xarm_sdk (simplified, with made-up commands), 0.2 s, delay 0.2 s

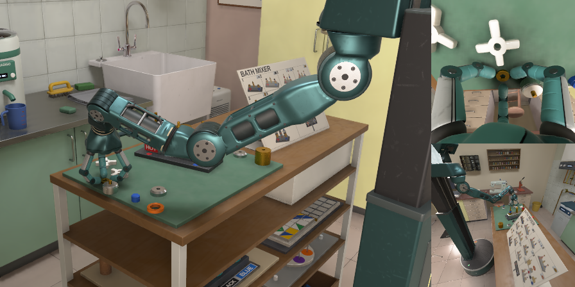R 589 269 14, 0 0 -100, -89 45 0, 30, tips 0 -24 136, 20 11 136, -20 11 136. Base. Camera -417 900 568, 65 -68 -35, -71 -70 4
arm.set_servo_cartesian([589.5, 268.8, 14.4, 180.0, 0.1, -116.6])
arm.set_gripper_position(171)
arm.move_thumb(0.0, -24.0, 135.9)
arm.move_index(19.7, 11.4, 135.8)
arm.move_middle(-19.8, 11.4, 135.7)
base.move(0.0, 0.0, 0.0)

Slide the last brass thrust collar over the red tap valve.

arm.set_servo_cartesian([589.7, 268.7, 9.4, 180.0, 0.1, -116.6])
arm.set_gripper_position(160)
arm.move_thumb(0.0, -22.8, 136.5)
arm.move_index(19.4, 11.5, 136.8)
arm.move_middle(-19.5, 11.5, 136.7)
